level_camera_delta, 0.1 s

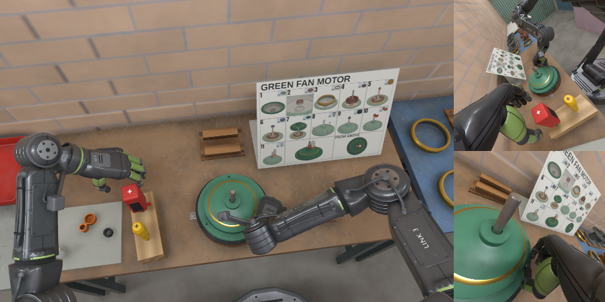R 104 970 281, 1 100 1, 39 -1 92, 10, tips 17 29 107, 18 65 108, 7 44 74, -10 39 65, -22 40 58. L -254 759 299, -1 100 -1, -97 -1 -24, 62, tips 15 -8 125, 21 -85 126, 4 -85 125, -12 -86 122, -27 -88 110. Base. Camera 1799, 0 89 46, 100 0 0

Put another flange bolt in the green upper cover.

R510484501499496499500t500500500i499500501m500500500r500501501l501498501 L500500500500500500501t500501500i500500500m500500500r500500500 B500500500
